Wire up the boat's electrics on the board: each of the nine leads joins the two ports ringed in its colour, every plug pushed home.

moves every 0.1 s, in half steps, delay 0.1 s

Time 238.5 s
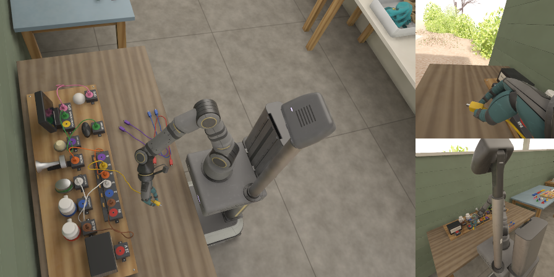C560 R505855359547586480460500408004t513527604i514549605m505538553e543762414

hold
B501497500
B505490500
B510479500
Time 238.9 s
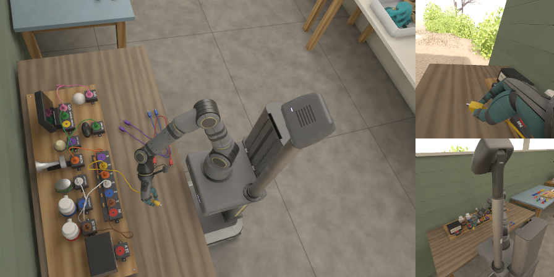C560 R504855360547586480460500408004t513527604i514549605m505538553e542762416

B516468500
B520458500
B524451500
B526446500
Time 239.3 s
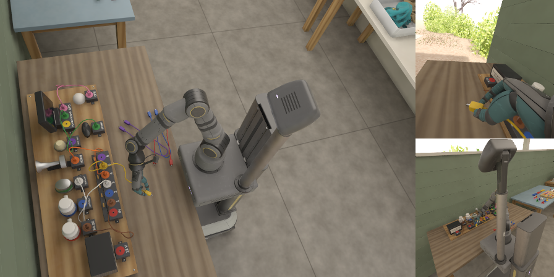C560 R492855372547586480460500408004t513527604i514549605m505538553e533762425

B527443499
B528442499
B528444500
B526448500
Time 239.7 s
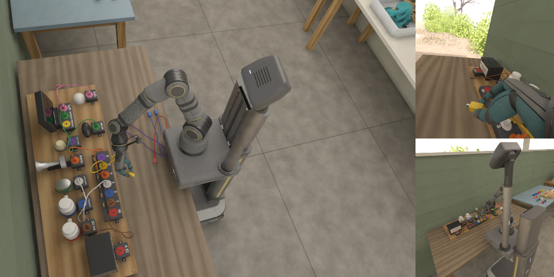C560 R473855392547586480460500408004t513527604i514549605m505538553e514762444

B522454500
B518461500
B514471500
B509482500
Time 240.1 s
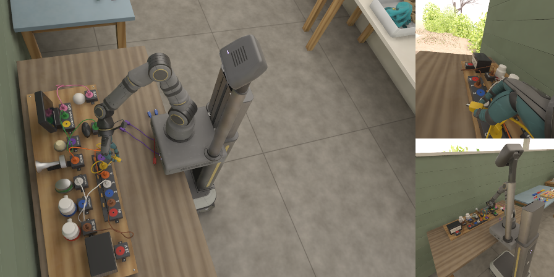C560 R458855407547586480460500408004t513527604i514549605m505538553e498762460

B504492500
hold
Rt504517494i502484494
hold
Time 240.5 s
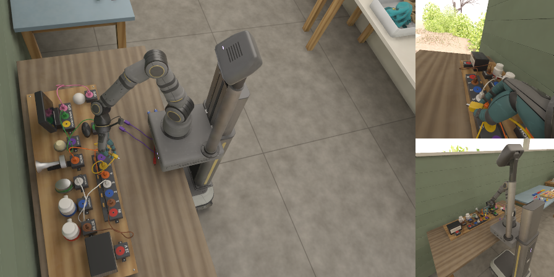C560 R455855409547586480460500408004t514527604i514549606m505538553e494762464

hold
hold
hold
hold
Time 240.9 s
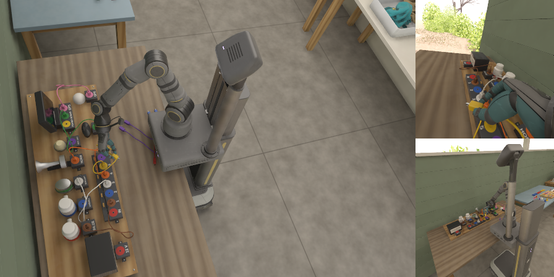C560 R455855409547586480460500408004t515527604i515549606m505538553e494762464

hold
R485490513502498502500
R466478525502494509500
R444464543507486522500
R429454554513478536500
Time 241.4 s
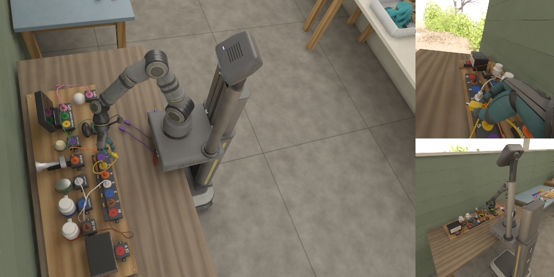C560 R453853411545587481462500408004t515527604i515549606m505538553e494762464

R421450561514474546500
R416450564514472550500
R416456568512472550500
R413462569511472552500
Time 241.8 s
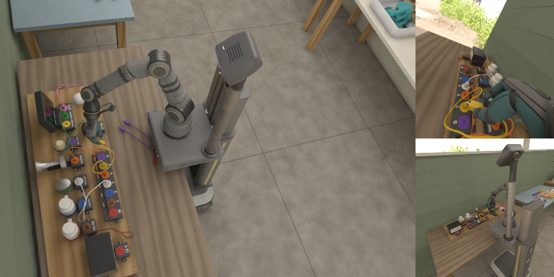C560 R438845422523597494476499403004t516527604i515549606m505538553e497760464

R413474571507470551500t501516494i501483492
R413484571505470552500
R410498573501472551500
R412510573501472553500
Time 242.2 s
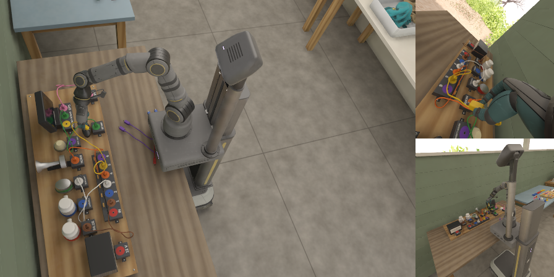C560 R421840435490600500495500400004t516527604i513549605m505538553e495762467

R415530571497472553500t500517494i503484494
R422550567495472552500
R434574557493472552500
R449592546491472551500
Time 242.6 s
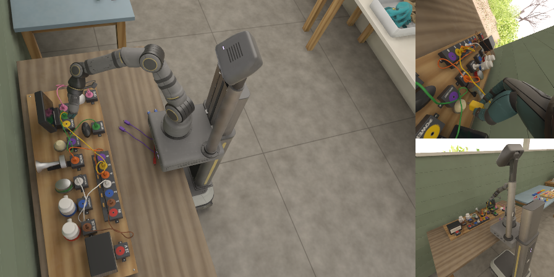C560 R404844448459591494514499401004t515528604i514550605m505538553e488768477

R464600533490474545500
R477598522490480537500e478594583
R487580513495488523500e487582567
R492556508e494560546
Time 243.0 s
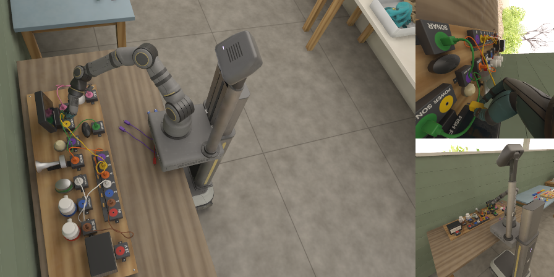C560 R395864455436574479531499405003t514528604i514550606m505538553e481787495

R495528503
R498512500
hold
hold
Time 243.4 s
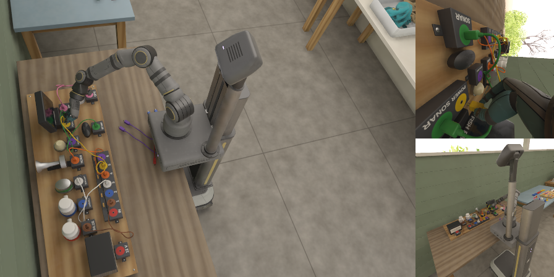C560 R394869456434572478532500405003t514528604i514550606m505538553e481791497

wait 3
R500498498
hold
hold
Rt500516495i502483493
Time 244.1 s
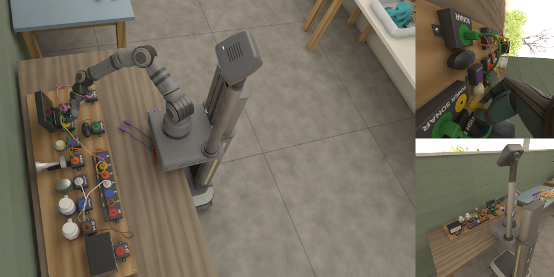C560 R395869456434572478532500405003t514528604i514550606m505538553e481791497

hold
hold
hold
R502502500
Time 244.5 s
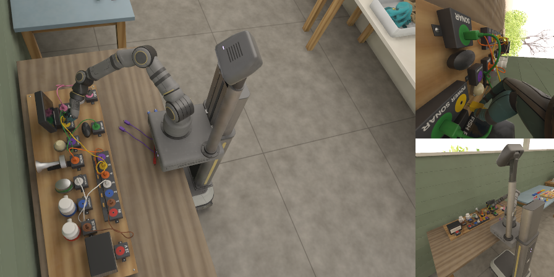C560 R395869456434572478532500405004t513528604i513550606m505538553e481791497

R503506503
R503508505e504510511
R503510505e503514513
R502512502e502514511
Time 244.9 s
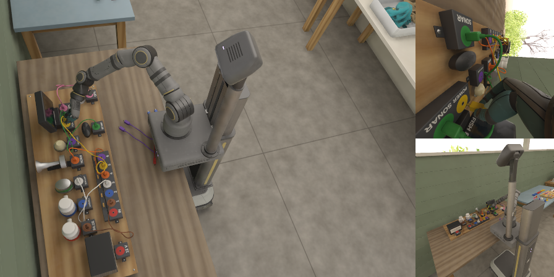C560 R395870456434572478532500405004t513528604i513550606m505538553e481792498

R500514500e500516508
R500512498e500514508
R498510500501500496500e497514505
R498506500506500483500e485502486
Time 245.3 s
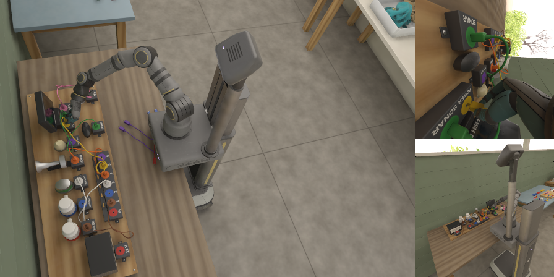C560 R395872456434572478532500405004t513528604i513550606m505538553e481795500

R496504499511500470500
R494500499515500460500
R494500499515500458500
R494502499513500458500
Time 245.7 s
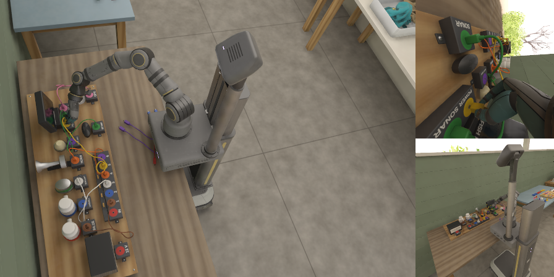C560 R395873456449584483532500405003t512528604i513550606m505538553e475793492

R494502499514500456500
R494504499516500456500
R496502499514500462500t503517494i503482493
R498502500509500475500
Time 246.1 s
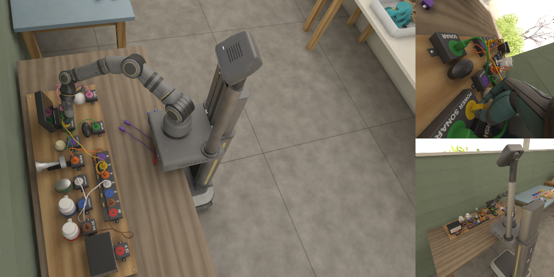C560 R395873457470595489532499405003t511528604i513550605m505538552e469796485

R500502500
hold
hold
R500506502496500499500t504521492i504478490
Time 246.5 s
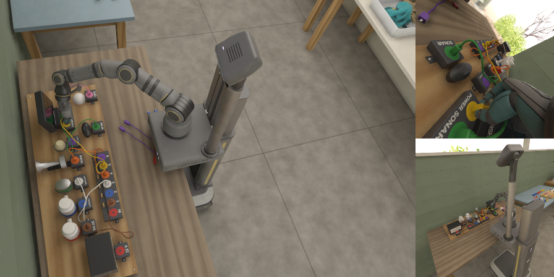C560 R395873457480598493532500405003t510528604i513550606m505538552e466800481

R499510504491500496500t506529486i506470484
R501514506487500495500t506530485i506470483
R503516507489500495500i506470483
R503518505497500497500
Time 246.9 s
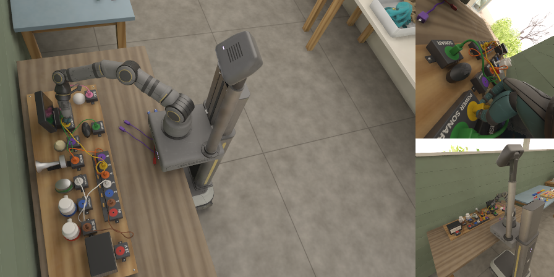C560 R395874457482597487532493406002t508529604i514549606m505538552e465803483

R504516501502500500500
R502516502498500498500
R497516503491500496500
R496518501497500497500
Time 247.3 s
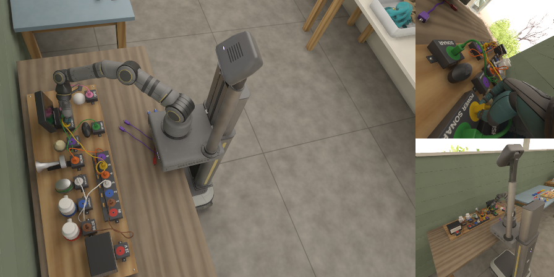C560 R395875457482597485532492406001t506530603i513549605m505538552e465803483

R498516498506500501500
R503518497512500503500
R504516499
R502510498
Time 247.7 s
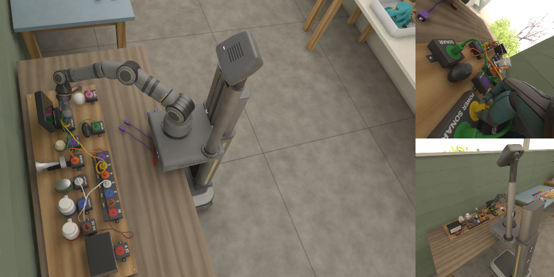C560 R395875457481597487532494405002t506529603i513549605m505538552e465804483

R500504500
R500502498
hold
R500504500
hold
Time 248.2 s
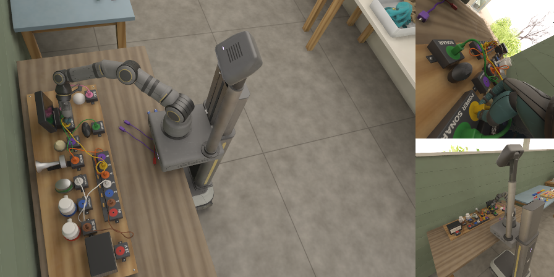C560 R395875457482598488532494405002t506529603i513548605m505538552e466803483

hold
R500500500
R500496500t509521492i504479490m500500502
R502490500502498500500t507504499i501496498m500499506
R504476501504500501500t506492501i499509500m500500506
R509442504507506497500t506490501i499511500m500499508
R515410507508512493500t506490501i499511500m500500506
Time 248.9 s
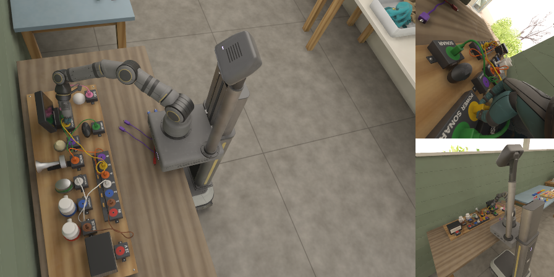C560 R395872457482598490532496405007t510525604i513552605m505537558e467799483

R517398508506522489500t502495500i499506500m500499504
R515400505508528483500i500501500
R513404507506532481500t499501500
R511412506506530481500
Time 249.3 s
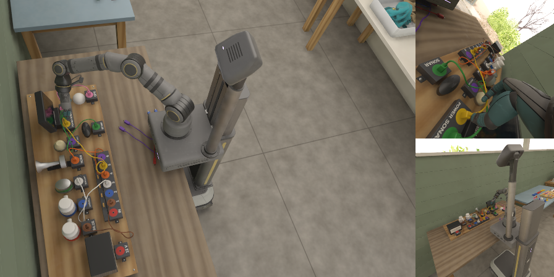C560 R399854459488599497518499402017t514519604i513560605m505536563e472787481

R507442504505522489500
R504474501501510494500
hold
hold
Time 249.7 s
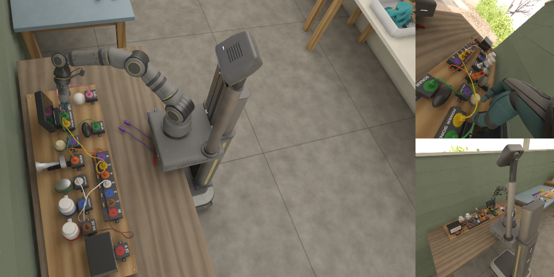C560 R400845460495600500505501400016t513519605i513560605m505536563e474783480

hold
hold
B496505500
B490513500
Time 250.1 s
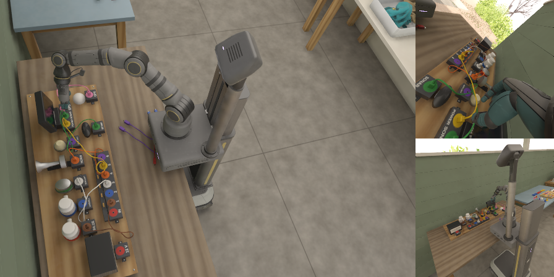C560 R400845460495600500505500400016t513519605i513560605m505536563e474783480

B483523500
B477531501
B472538501
R502498498 B467544501
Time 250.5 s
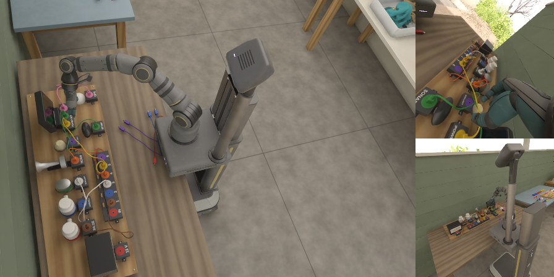C560 R413845450495600500506500400016t513519605i513560605m505536563e488783470

B463549501
B461552501
B461553501
B461552501
